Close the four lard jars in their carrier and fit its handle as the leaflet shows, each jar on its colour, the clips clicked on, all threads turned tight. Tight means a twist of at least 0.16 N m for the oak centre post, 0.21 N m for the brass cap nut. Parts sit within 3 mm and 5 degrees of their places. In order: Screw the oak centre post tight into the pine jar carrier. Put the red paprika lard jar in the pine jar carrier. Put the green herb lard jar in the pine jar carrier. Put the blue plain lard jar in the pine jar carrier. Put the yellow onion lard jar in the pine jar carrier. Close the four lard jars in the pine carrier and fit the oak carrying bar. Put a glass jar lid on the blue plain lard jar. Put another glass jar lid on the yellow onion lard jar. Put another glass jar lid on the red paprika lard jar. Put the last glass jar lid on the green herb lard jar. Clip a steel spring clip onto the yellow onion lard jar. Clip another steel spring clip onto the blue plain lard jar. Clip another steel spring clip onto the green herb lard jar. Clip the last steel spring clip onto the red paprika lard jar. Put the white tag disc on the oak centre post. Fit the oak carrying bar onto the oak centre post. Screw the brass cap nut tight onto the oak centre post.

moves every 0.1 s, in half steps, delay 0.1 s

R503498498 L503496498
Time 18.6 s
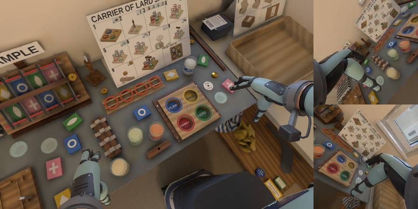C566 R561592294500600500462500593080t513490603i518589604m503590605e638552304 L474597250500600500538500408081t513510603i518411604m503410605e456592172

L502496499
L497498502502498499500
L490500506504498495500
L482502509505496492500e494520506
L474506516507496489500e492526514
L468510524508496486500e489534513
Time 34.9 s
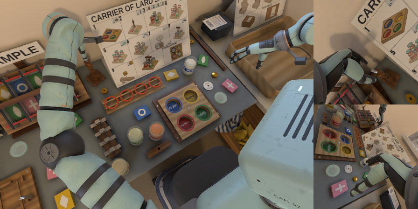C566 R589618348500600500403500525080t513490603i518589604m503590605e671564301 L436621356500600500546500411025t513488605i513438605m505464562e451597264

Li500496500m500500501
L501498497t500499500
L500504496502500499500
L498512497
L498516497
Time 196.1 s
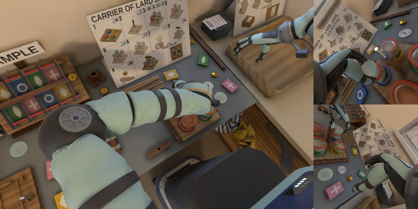C566 R588611352500600500409500541067t512499605i518579606m503579605e664603311 L526635320500600500521500402052t513493605i518429605m503428605e471560264

L499500498498502501500t501486499i500510499
L501506497499502503500t500489500i500507500m501503500
L502510499500500504500t500492500i499505500
L502512499t500494500i499504500m500502500
L501512497t500493500
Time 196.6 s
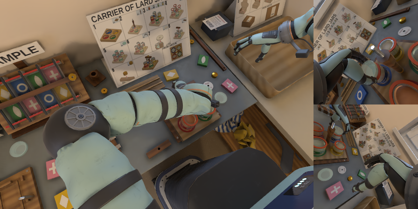C566 R588611352500600500409500541067t512499605i518579606m503579605e664603311 L526637321498600499521500402052t513493605i518429605m504428606e472561265

L498510497t501489499i500507499m500504499
Lt501486499i500509499m500505499
L499498498
Lt500492500i499505500m500502500
Lt500494500i499503500
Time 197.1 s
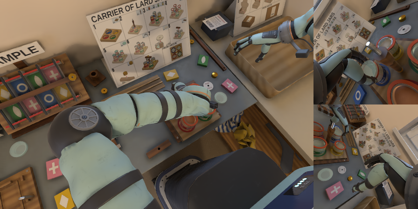C566 R588611352500600500409500541067t512499605i518579606m503579605e664603311 L526639321498600499521500402052t513493605i518430605m503428605e473563265

Lt500498500i500501500m500501500
Lt500494500i500504500m500502500
L498498497t501489500i500507500m500504500
L497498495t501484499i499510500m500505500
hold
Lt500489499i499508499
Lm501504499
hold
Lt500494500i500503500m500502500
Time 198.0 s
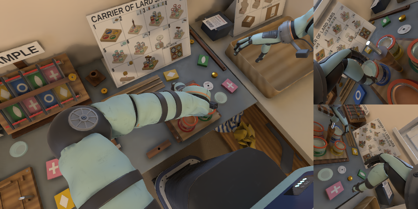C566 R588611352500600500409500541067t512499605i518579606m503579605e664603311 L526639320498600499521500402052t513493605i518430605m503428605e472564265

L500496496t500499500i500500501m499500500
Lt500501500i500499500m500499500
Lt500501500i500499500m500498500
Lt500502500i500498500m500498500
Lt500503500i500497500m500497500
Lt500506500i500493500m500494500
hold
Lm501497500
hold
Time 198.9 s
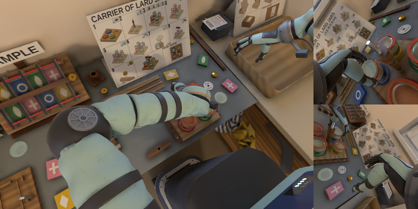C566 R588611352500600500409500541067t512499605i518579606m503579605e664603311 L526639320498600499521500402066t513500605i518421605m503421606e472563265

hold
hold
R496508490500508500500t500498500i500502500m500502500 L499478498
R495522484500516500500 L495458496
R493536476500524500500 L477446481500502500500
R489548471500532500500 L456442466500506500500
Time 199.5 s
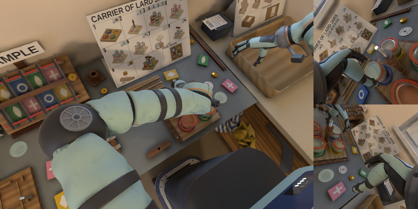C566 R587615350500600500413500549071t512497605i518581606m503581606e664605310 L525634320498600499520500402068t513501605i518420605m504420606e471560264

R487554468502536499500e489546462 L437452454500508500500
R486556466502536499500e484552458 L423462447500508500500
R487558468500536500500e481550458 L419468444499510498500
R489558467500536500500 L419468444497510499500
R489556467502538499500 L419468444498510501500e452466398
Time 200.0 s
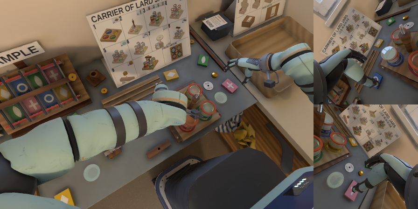C566 R584632342500600500434500576071t512497605i518581605m503581605e662617299 L506622307498600500512500401068t513501605i518420605m504420606e455550246

R490556469502536499500 L419468444500510500500e460464393
R491560470500534500500 L419468444499510498500
R490564473500530500500 L419468444499510498500
R494556483502518499500 L419468444500510500500
R498540492502506499500 L420468446500510500500
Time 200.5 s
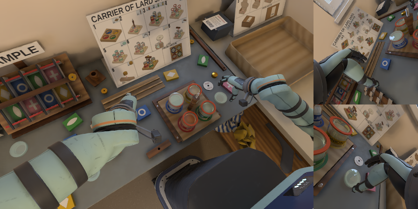C566 R581649334500600500461500592071t512497605i518581606m503581605e655629284 L483614292499600500503500400068t513501605i518420605m504420606e445542215

R501520497 L420468446498508501500
L423470447498508501500
L428478451500508500500
L435490455499508498500
L459508471
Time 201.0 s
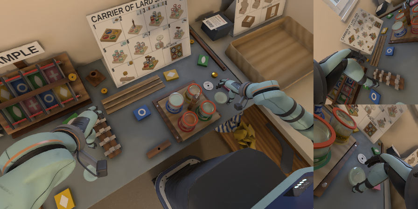C566 R581653334500600500462500593071t512497605i518581606m503581605e655630282 L462607277500600501494501400068t513501605i518420605m504420606e448538188

L484522489498502501500
L498516497
L502504499
hold
hold
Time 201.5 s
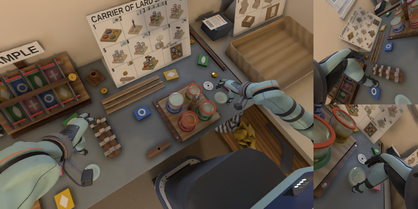C566 R581653334500600500462500593071t512497605i518581606m503581605e655630282 L458611275500600500493500400068t513501605i518420605m504420606e448540184

hold
R502498499 L502496499
R502502499
R502508499
R502512499498502501500
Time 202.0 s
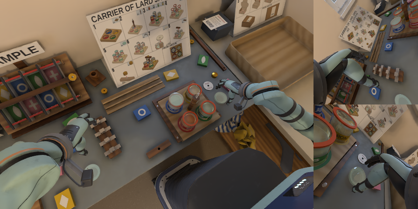C566 R581654334500600500462500593071t512497605i518581606m503581605e655630282 L458611275500600500493500400068t513501605i518420605m504420606e448540184

R501514497
R501516497500500500500
R503518498
R503514498
R502506499
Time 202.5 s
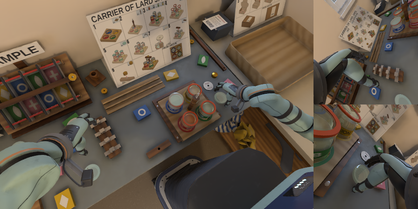C566 R581659333500600500463500593071t512497605i518581606m503581605e656630280 L458611275500600500493500400068t513501605i518420605m504420606e448539184

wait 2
Rt500503500i500498500m500498500
Rt500508500i500492500m500492500
Rt500504501i500498501m500499500
Rt501519500i499488501m500494500
Rt500503500i500498500
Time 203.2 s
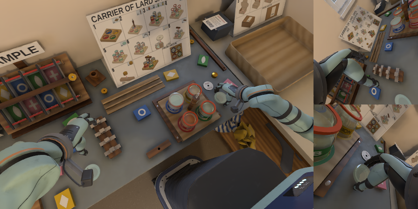C566 R581659333500600500463500593061t513502605i518576606m503577606e656630280 L458611275500600500493500400068t513501605i518420605m504420606e448540184

Rt500497499i500498499
Rt500504500
Rt501525497i499488500m500492499
Rt503542489i499476498m501486497
Rt504543486i499472496m501484496
